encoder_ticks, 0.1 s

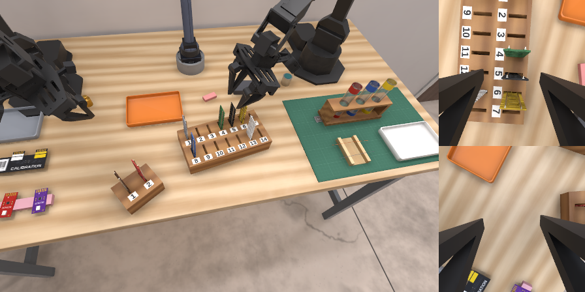R joints 26 -4 104 18 83 82, 326 -268 189, -16 27 -95, 85 53 0, 50. L joints 54 9 96 10 56 150, 311 79 151, 8 -36 -93, -98 -18 -2, 50. Camera 699 -71 588, -50 15 -85, 20 98 6
2347,2000,3228,2258,2987,2978,50,2659,2149,3136,2163,2686,3751,50

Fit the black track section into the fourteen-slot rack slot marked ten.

2347,2000,3228,2258,2987,2978,50,2660,2154,3151,2166,2668,3749,50
